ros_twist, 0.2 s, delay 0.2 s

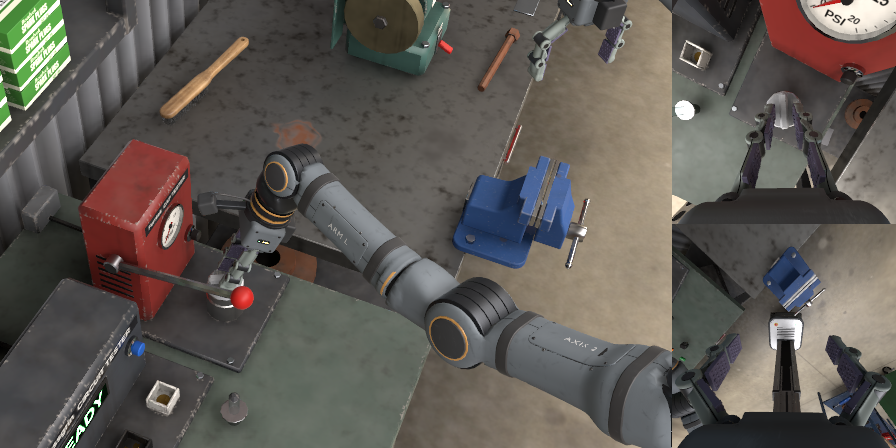R 607 34 405, 0 0 -100, 0 -100 0, 106. L 656 524 104, 10 37 -92, 96 -29 -1, 24. Camera -181 815 1249, 57 -32 -76, -40 -91 8

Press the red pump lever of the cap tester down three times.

right_twist: {linear: {x: 0.000, y: 0.000, z: 0.000}, angular: {x: 0.00, y: 0.00, z: 0.00}}
right_gripper: {position: 0.106}
left_twist: {linear: {x: -0.011, y: -0.001, z: 0.129}, angular: {x: -0.05, y: -0.10, z: 0.09}}
left_gripper: {position: 0.000}
